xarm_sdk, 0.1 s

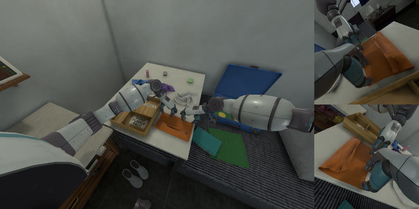R 650 -28 31, 1 -1 -100, 9 100 -1, 45, tips 21 25 153, 30 91 155, 5 91 155. L 657 141 30, 0 0 -100, 1 100 0, 46, tips 21 -25 153, 30 -91 155, 6 -91 155. Base. Head 22 49. Camera 172 29 690, 61 25 -75, 37 -93 0
right.set_servo_cartesian([650.0, -28.2, 31.3, -179.5, 0.5, 174.9])
right.set_gripper_position(324)
right.move_thumb(21.0, 24.9, 153.2)
right.move_index(30.2, 90.7, 154.5)
right.move_middle(5.4, 90.8, 154.6)
left.set_servo_cartesian([657.3, 141.3, 30.2, 179.8, 0.0, 179.3])
left.set_gripper_position(327)
left.move_thumb(21.4, -24.8, 153.3)
left.move_index(30.1, -90.8, 155.1)
left.move_middle(5.6, -91.3, 154.5)
base.move(0.0, 0.0, 0.0)
head.move(21.9, 48.7)

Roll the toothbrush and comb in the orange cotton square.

right.set_servo_cartesian([650.1, -28.1, 28.8, -179.5, 0.5, 174.9])
right.set_gripper_position(326)
right.move_thumb(21.1, 24.6, 153.2)
right.move_middle(5.5, 90.8, 154.5)
left.set_servo_cartesian([657.3, 141.3, 28.0, 179.8, 0.0, 179.4])
left.set_gripper_position(328)
left.move_thumb(21.5, -24.5, 153.3)
left.move_middle(5.7, -91.3, 154.5)
base.move(0.1, 0.0, 0.0)
